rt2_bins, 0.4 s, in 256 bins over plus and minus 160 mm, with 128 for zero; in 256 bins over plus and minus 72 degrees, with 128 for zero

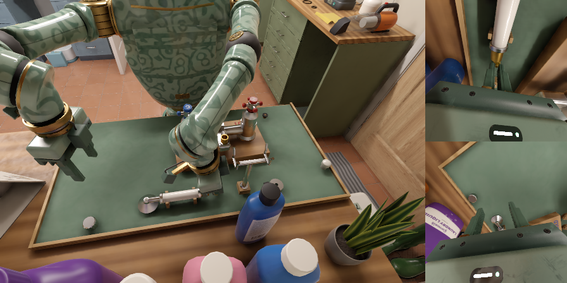R 578 -239 1038, 0 1 -100, -97 24 0, 54. L 628 55 933, 1 26 -97, -100 5 0, 7. Base. Camera 892 -19 1440, -63 13 -76, 17 98 3

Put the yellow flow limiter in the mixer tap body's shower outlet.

0 128 128 128 128 128 128 129 128 128 134 128 128 128 255 128 128 128
